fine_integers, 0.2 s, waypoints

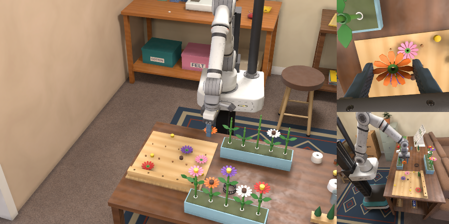R 530 -20 172, -1 0 -100, 98 -18 -1, 58. Base. Camera 1943 80 1279, -80 -16 -58, -18 98 -3
52998,-1975,17216,-24147,-20062,113,5779,0,0,0

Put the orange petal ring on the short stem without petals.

54364,7047,21590,-24512,-19548,13,5522,-76,1,-4
